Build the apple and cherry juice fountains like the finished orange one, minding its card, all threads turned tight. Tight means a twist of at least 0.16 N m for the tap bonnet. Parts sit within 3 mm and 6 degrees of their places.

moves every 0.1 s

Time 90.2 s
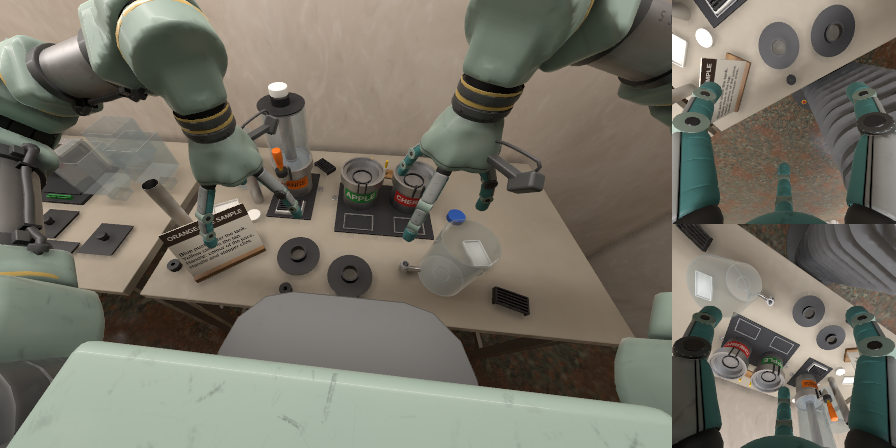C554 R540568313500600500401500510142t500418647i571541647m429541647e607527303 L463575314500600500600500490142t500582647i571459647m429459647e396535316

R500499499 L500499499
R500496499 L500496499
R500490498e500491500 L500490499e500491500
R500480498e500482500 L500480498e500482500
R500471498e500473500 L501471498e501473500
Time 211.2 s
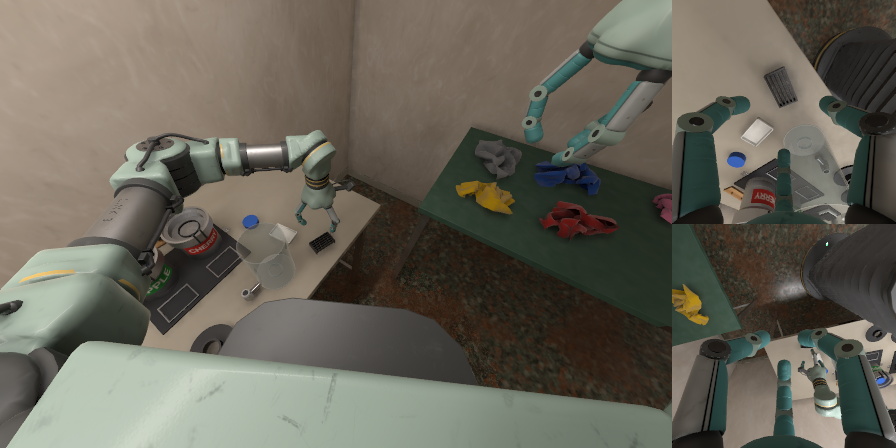C554 R572541314500600500401500483038t500473647i524513647m477514647e624504271 L490638356500600499567500426088t500552647i545474647m455474647e424565329

L509551514501511499500
L505543508501508500500
L502526503
hold
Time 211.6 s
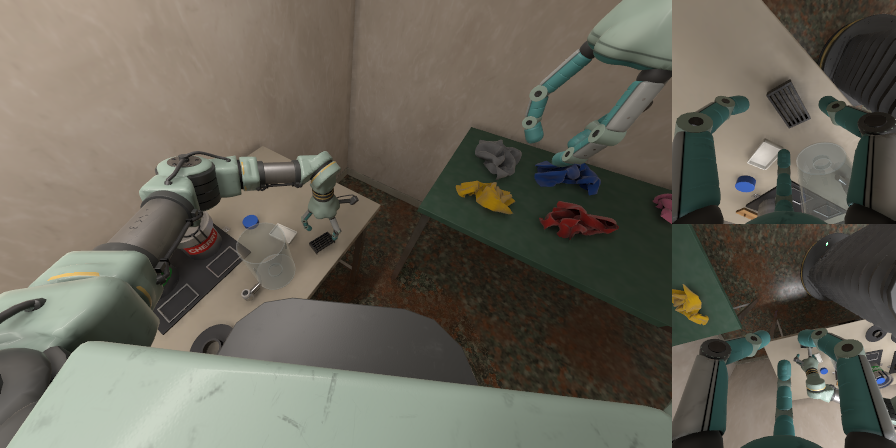C554 R572541314500600500401500483038t500473647i524513647m477514647e624504271 L491652359499600500560500420088t500552647i545474647m455474647e431574328

L499502499
hold
hold
hold
L499499499
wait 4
L499497498
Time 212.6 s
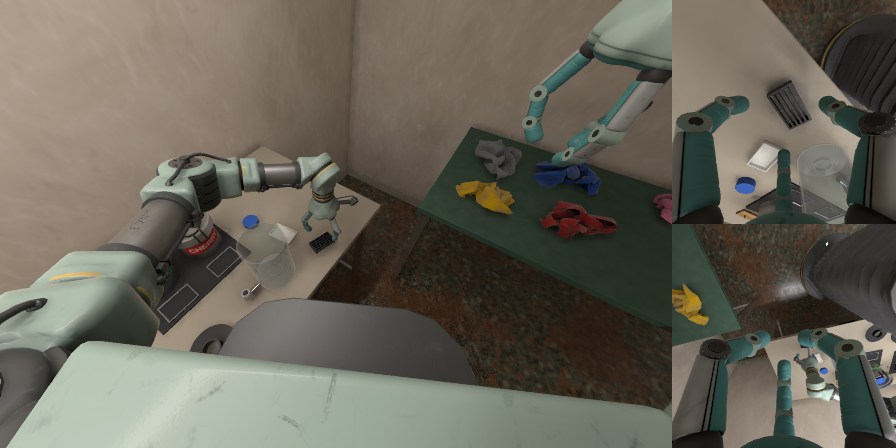C554 R572541314500600500401500484038t500473647i524513647m477514647e624504271 L491652359500600500561500420088t500552647i545474647m455474647e431574328

L498497497
hold
hold
L499499499
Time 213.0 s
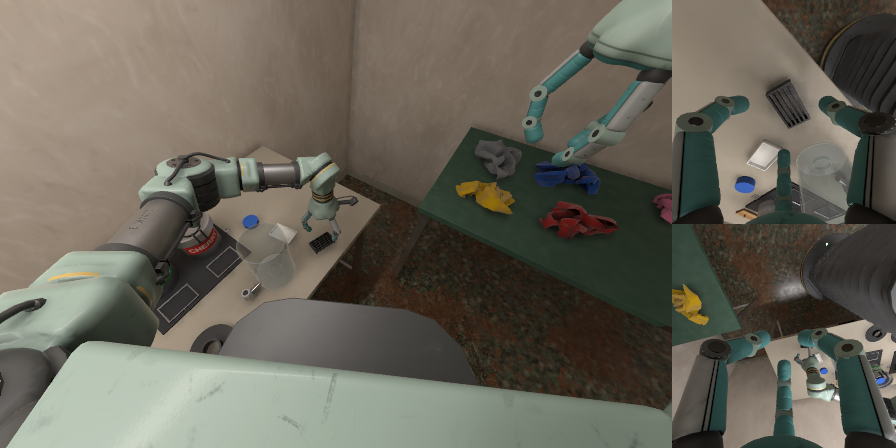C554 R572541314500600500401500483038t500473647i524513647m477514647e624504271 L491652359500600500561500420088t500552647i545474647m455474647e431574328

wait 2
L491509498
L484520497500500499500
L482534497
L487540498
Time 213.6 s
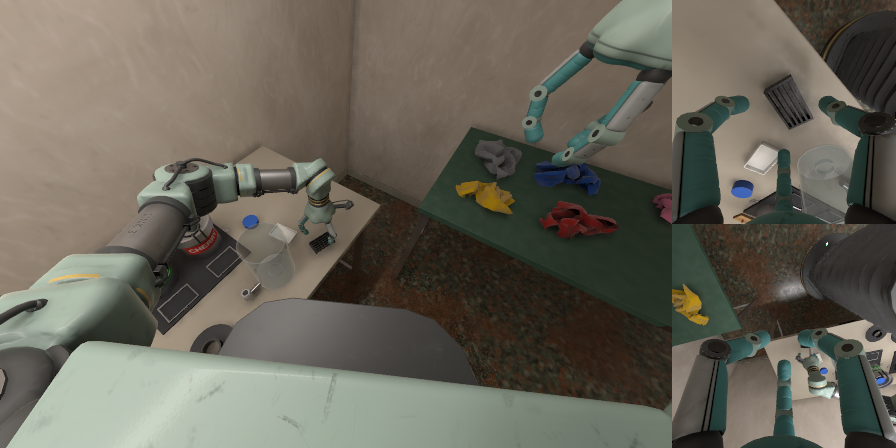C554 R572541314500600500401500483038t500473647i524513647m477514647e624504271 L488657359500600500561500420088t500552647i545474647m455474647e428577326

L493539498e507528491
L497531498500500500500
L499518498
L500508499
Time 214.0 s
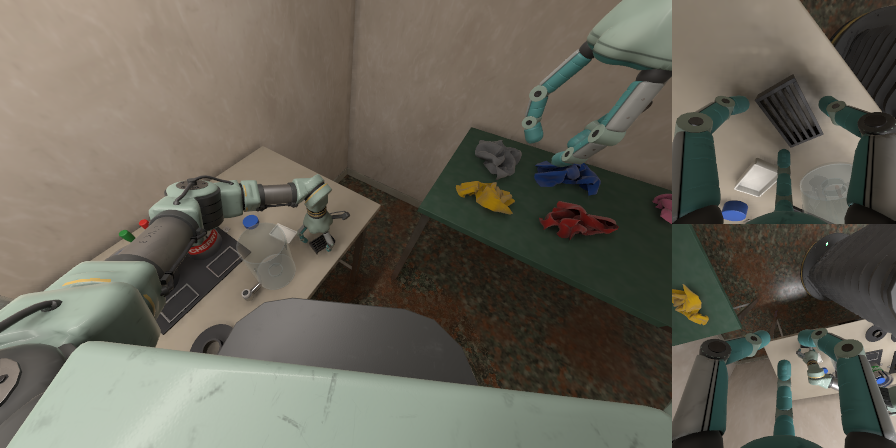C554 R572541314500600500401500484038t500473647i524513647m477514647e624504271 L486669358500600500561499420088t500552647i545474647m455474647e430585324

hold
hold
hold
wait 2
Lt500492500i493504500m507504500
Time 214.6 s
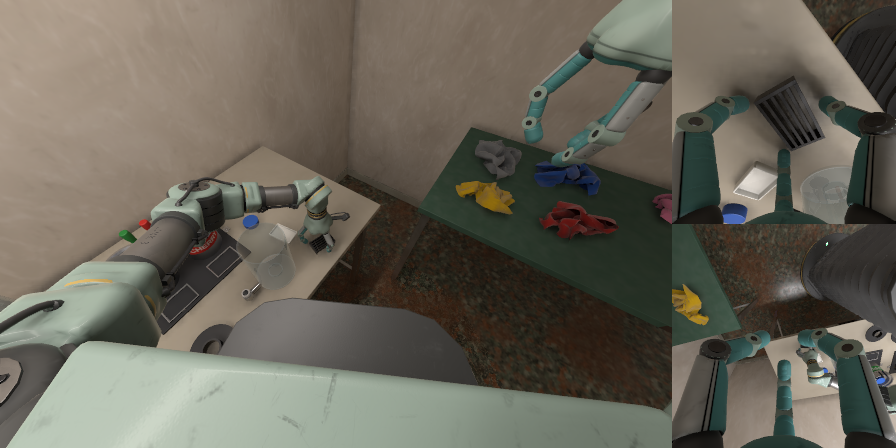C554 R572541314500600500401500483038t500473647i524513647m477514647e624504271 L486670359500600500561500420088t500552647i545474647m455474647e430586323

Lt500488500i490506500m510506500
Lt500488500i490506500m510506500
Lt500497499i496502499m503502499
Lt500493498i491505498m509505498
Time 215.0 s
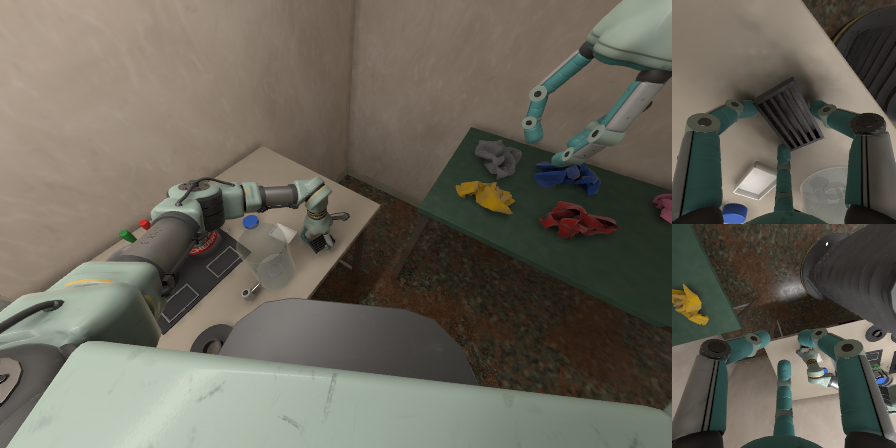C554 R572541314500600500401500484038t500473647i524513647m477514647e624504271 L486670358500600500561500420068t500542647i536479646m464479646e430586323

Lt500488497i486509496m515509496
Lt500486497i485510496m516510496
Lt500484496i487510496m512510496
L499494499500499500500t500482496i492509498m508511497
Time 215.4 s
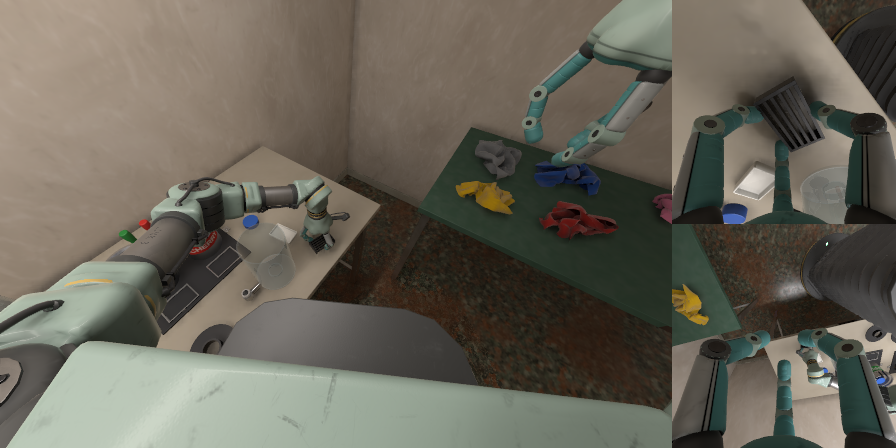C554 R572541314500600500401500484038t500473647i524513647m477514647e624504271 L486670358500600500561500420055t500540646i527481645m473481645e430586323

L498486500500496500500t500486497i496509498m504509498
L495478508500489500500t500488498i499509499m501509499
L489473519500478500500t500490498i502508500m498508500
L484476530500467500500t500491498i504506500m496506500
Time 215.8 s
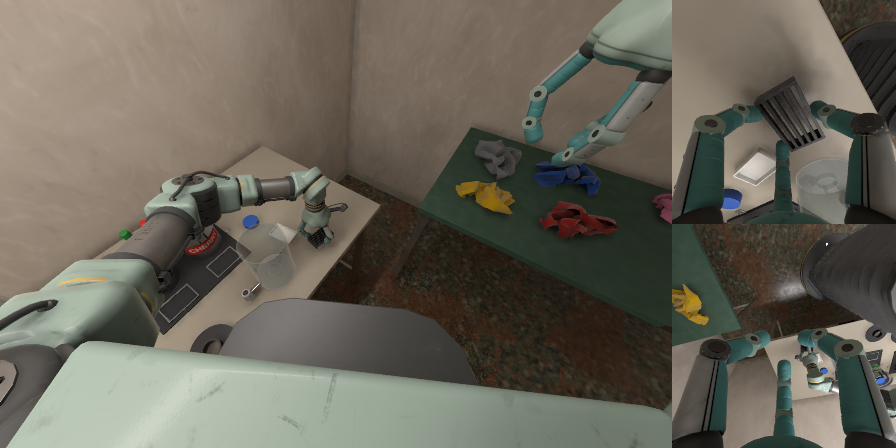C554 R572541314500600500401500483038t500473647i524513647m477514647e624504271 L484663362500600500573500431056t500541647i528482646m472482645e429583325

L481482536500460500500t500491499i499503500m502503500
L481488537500456500500t500491499m501503500
L480493536500455500500i497504499m503504499
L478494531500454500500t500492498i499504499m500504499
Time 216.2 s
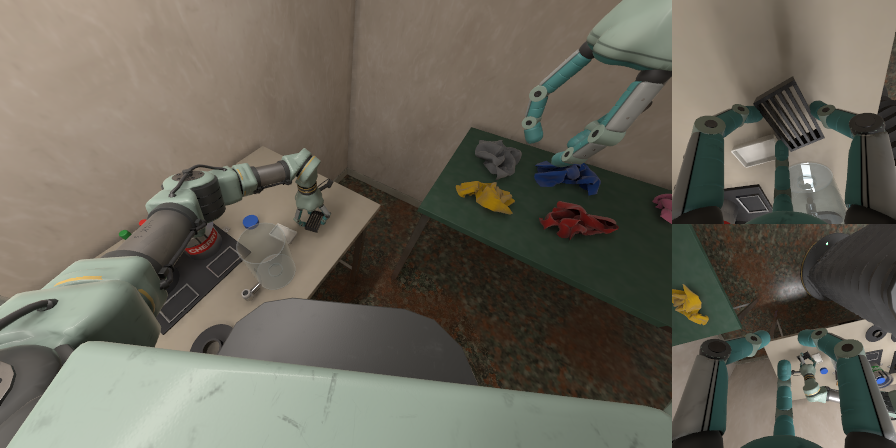C554 R572542314500600500401500484038t500473647i524513647m477514647e624504271 L478660375500600499597500476056t500541647i528481646m472481646e431581326

L474495525500454500500t500494499i501503500m499504500
L470494515500455500500t500495499i503503500m497503500
L466494504501455500500i503502500m497502500e481506494
L465495492501455501500t500496499i503501500m497501500
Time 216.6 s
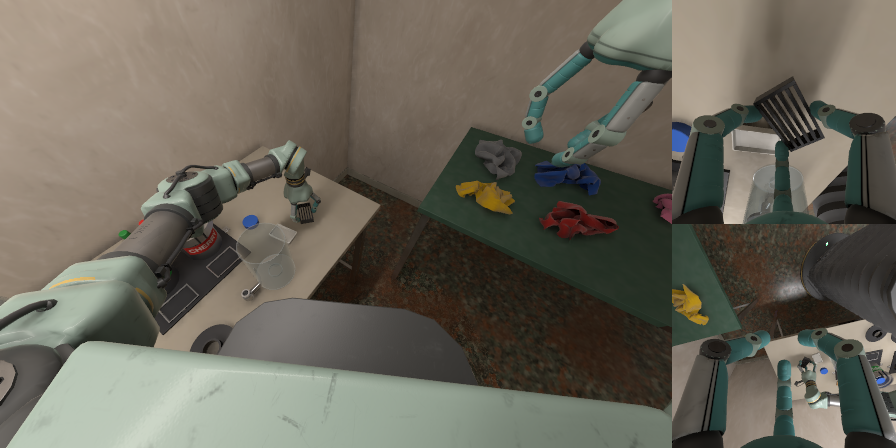C554 R572541314500600500401500483038t500473647i524513647m477514647e624504271 L468658380501600500596500529058t500541647i529480646m471480646e429581325

L466495481501454501500i502502500m498502500
L467495473500454500500t500493499i498504500m502504500
L467495466500454500500t500490498i494507498m506506498
L468495465500459500500t500488497i492508497m508508497
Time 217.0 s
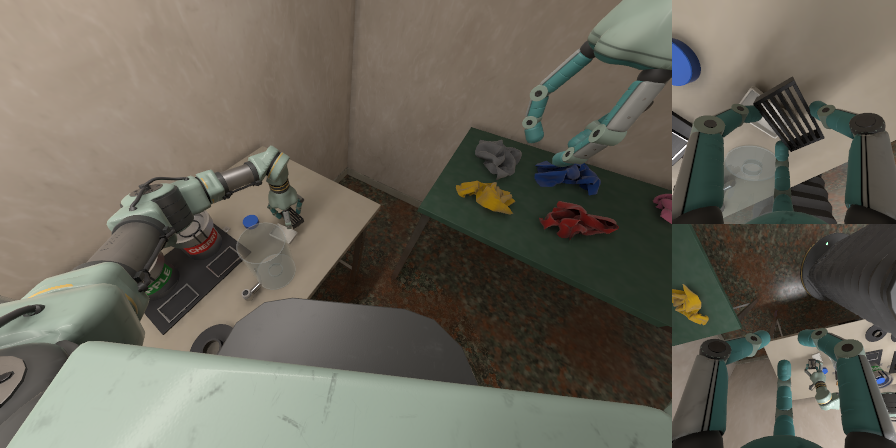C554 R572541314500600500401500484038t500473647i524513647m477514647e624504271 L457657372500600500567500574057t500540647i528480646m472480646e414584319

L471495467500466500500t500490498i495506498m505506498
L478496474499477500500t500492498i498504499m502504499
L487497484499487500500t500493499i500503500m500503500
Lt500494499i501503500m499503500
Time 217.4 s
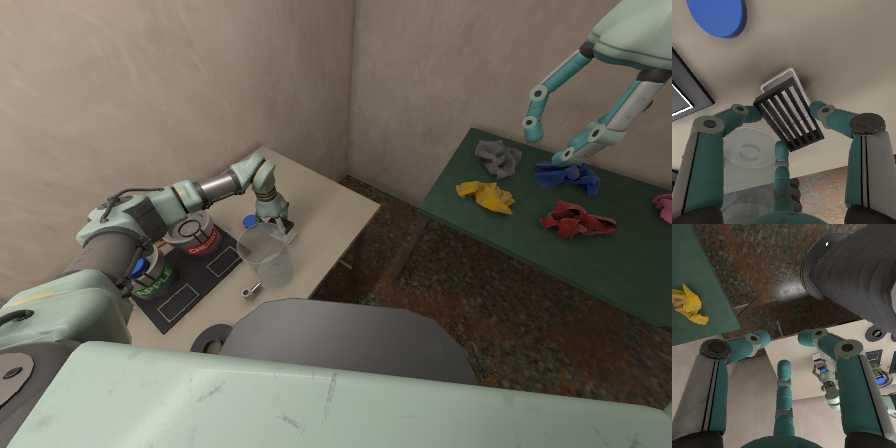C554 R572541314500600500401500484038t500473647i524513647m477514647e624504271 L450656364500600500545500589057t500541647i528480646m472480646e403585313

hold
hold
Li499504500m501504500
Lt500493499
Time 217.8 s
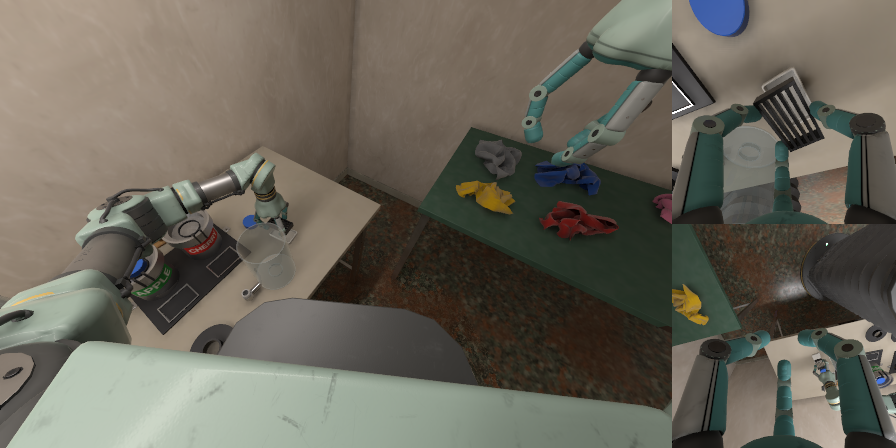C554 R572541314500600500401500483038t500473647i524513647m477514647e624504271 L450656364500600499545500589058t500541647i529480646m471480646e402585313

Li498504499m502504499
Lt500494499i499504499m501504499
Lt500495499i501503500m499503500
Li502502500m498502500
Li501502500m499502500
Li500503500m500503500
Lt500493499i498504499m502504499
Li497504499m503504499
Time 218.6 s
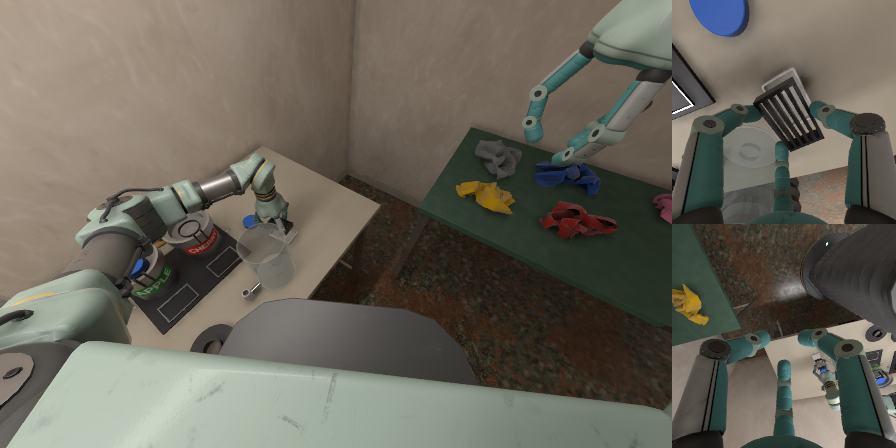C554 R572541314500600500401500484038t500473647i524513647m477514647e624504271 L450656364500600499545500589058t500541647i529480646m471480646e403585313

Li498504499m502504499
Lt500494499i499503500m501503500
Lt500495499i501503500m500503500
Li501502500m499502500
Lt500496499i502502500m498502500
hold
L500500499t500494499i500504500m500504500
L502509500498500505500t500492499i497505499m503505499
